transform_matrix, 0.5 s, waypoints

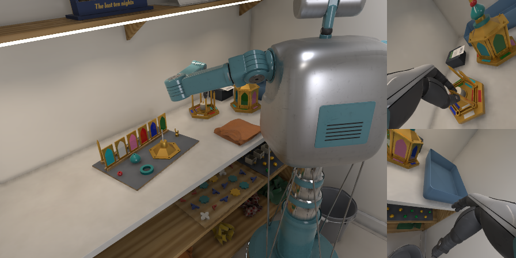R 399 -253 142, 0 0 -100, 100 0 0, 96, tips 15 -12 123, 21 106 124, 4 106 125. L 524 369 138, 6 -2 -100, -97 21 -7, 0, tips 16 -36 124, 17 -56 126, 6 -45 63. Base. Camera -878 512 733, 87 -4 -50, -8 -100 -6
right matrix: 0.000 1.000 0.000 0.399 1.000 0.000 0.000 -0.253 0.000 0.000 -1.000 0.142; gripper: 0.096; thumb: 0.015 -0.012 0.123; index: 0.021 0.106 0.124; middle: 0.004 0.106 0.125
left matrix: -0.215 -0.975 0.065 0.524 -0.977 0.214 -0.024 0.369 0.010 -0.068 -0.998 0.138; gripper: 0.000; thumb: 0.016 -0.036 0.124; index: 0.017 -0.056 0.126; middle: 0.006 -0.045 0.063
base: 0.000 0.000 0.000

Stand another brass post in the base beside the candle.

right matrix: -0.001 1.000 -0.001 0.399 1.000 0.001 0.000 -0.253 0.000 -0.001 -1.000 0.141
left matrix: -0.214 -0.976 0.050 0.523 -0.977 0.213 -0.016 0.369 0.005 -0.052 -0.999 0.132; thumb: 0.017 -0.046 0.121; index: 0.017 -0.046 0.121
